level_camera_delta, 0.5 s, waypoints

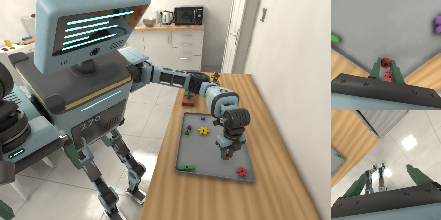R -239 284 170, 0 100 0, -64 0 -77, 110. L 243 597 473, 0 100 -1, 94 0 33, 25. Base. Camera 1429, -3 58 81, 100 5 0

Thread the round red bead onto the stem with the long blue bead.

R500500500 L481464619500501501498 B500500500
